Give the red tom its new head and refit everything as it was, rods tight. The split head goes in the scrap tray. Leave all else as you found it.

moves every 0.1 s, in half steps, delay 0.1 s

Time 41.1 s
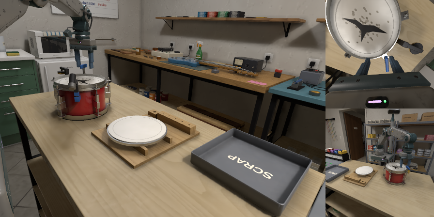C522 R409551490500600500404500527056e407480404

R537500489500514500500
R537498503500514500500
R529498519499514498500
R514500533499516498500
R496502539500516500500
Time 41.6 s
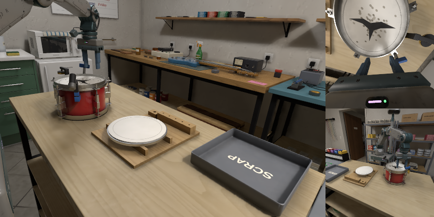C522 R417551491500600500408500538056e411480403

R485502534500514500500
R475500523500514500500
R465500510502514499500
R458500500502514499500
R461498483500514500500
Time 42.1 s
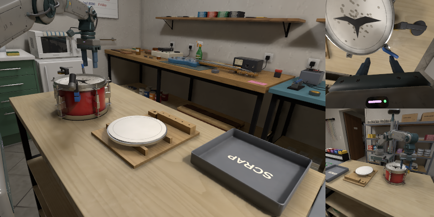C522 R411551497500600500414500551056e407490409

R470498470500514500500
R486498460500514500500
R499498456501516502500
R513498461501516502500
R520498468500514500500e517468474
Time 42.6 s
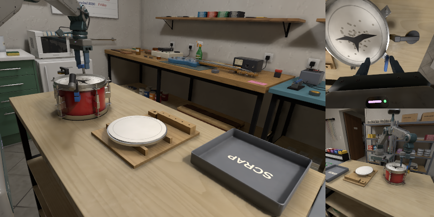C522 R407551488500600500422500563057e405477402

R529498482500514500500
R538500496498514501500
R535500512500514500500
R526500527500516500500
R512500534500516500500
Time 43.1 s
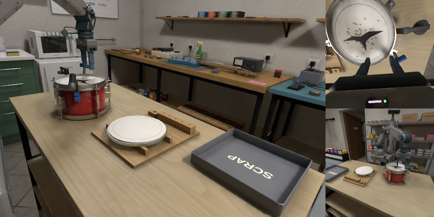C522 R414551487500600500431500572056e409474400

R496500535500514500500
R481500529500514500500
R468500522500514500500
R459500511500514500500
R456500496500514500500
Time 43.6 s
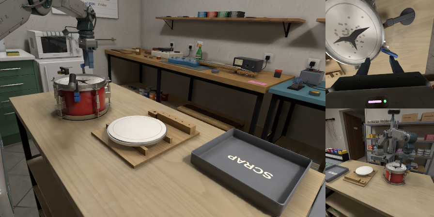C522 R411551494500600500442500581056e406485407

R463498478502514499500
R473498462502516499500
R485498458500516500500
R496498462498514501500
R514498469498514501500
